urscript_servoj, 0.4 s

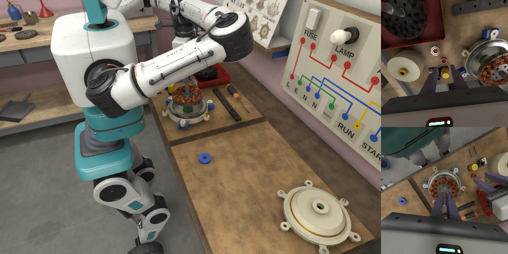R joints 113 16 -90 112 -67 88 -49, 323 -7 183, 1 0 -100, 59 81 1, 13. L joints 103 41 -102 112 111 -88 67, 353 156 92, -24 0 -97, -2 -100 1, 40. Torso joints 362. Base. Camera 68 -761 649, 25 70 -67, 94 -35 -2
servoj([1.9738, 0.2845, -1.5710, 1.9498, -1.1760, 1.5300, -0.8512]) # right
rq_move(230) # right
servoj([1.7931, 0.7118, -1.7815, 1.9518, 1.9322, -1.5366, 1.1733]) # left
rq_move(176) # left
set_torso([0.362])
set_base([0.000, 0.000, 0.0000])

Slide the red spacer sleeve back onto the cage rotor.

servoj([1.9725, 0.2848, -1.5702, 1.9483, -1.1784, 1.5315, -0.8523]) # right
rq_move(255) # right
servoj([1.7840, 0.7147, -1.7860, 1.9556, 1.9210, -1.5290, 1.1730]) # left
set_base([0.000, 0.000, 0.0003])
